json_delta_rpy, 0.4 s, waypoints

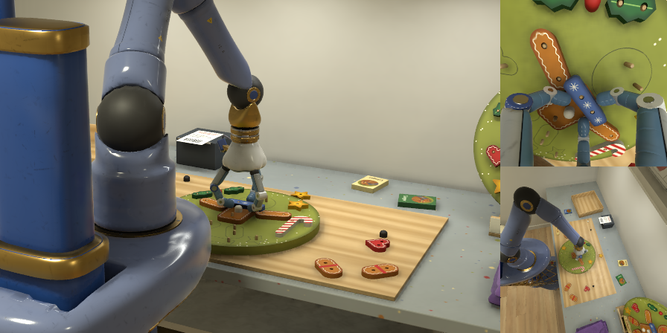R 468 -6 40, 0 0 -100, 47 -88 0, 41, tips 0 -29 132, 25 14 132, -25 14 132. Base. Camera -1008 -715 650, 86 41 -30, 43 -90 2

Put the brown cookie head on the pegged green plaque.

{"arm": {"position": {"x": -1.3, "y": 4.1, "z": 23.1}, "rotation": {"roll": 0.3, "pitch": 0.4, "yaw": -0.5}, "thumb": {"thumb_x": 0.0, "thumb_y": 0.8, "thumb_z": -0.4}, "index": {"index_x": -0.1, "index_y": 0.0, "index_z": 0.0}, "middle": {"middle_x": 0.4, "middle_y": 0.1, "middle_z": 0.2}}, "base": {"forward": 0.1, "left": 0.1, "turn_left": 0.0}}
